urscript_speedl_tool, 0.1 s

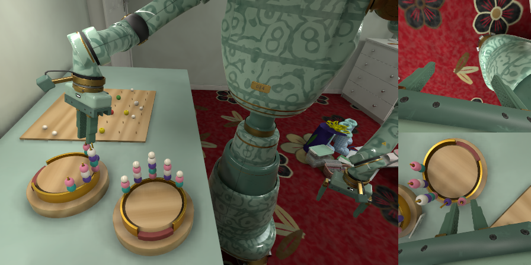R -253 352 454, -15 97 -21, -83 0 56, 24. L 541 627 505, 1 100 0, -85 1 53, 110. Base. Camera 1282, 5 57 82, 100 -8 0

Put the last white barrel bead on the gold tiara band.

speedl(in_tool([-0.188, 0.106, -0.070, -0.07, 0.01, 0.28]), a=5) # right
rq_move(192) # right
speedl(in_tool([0.000, 0.000, 0.000, 0.00, 0.00, 0.00]), a=5) # left
rq_move(0) # left
set_base([0.000, 0.000, 0.00])
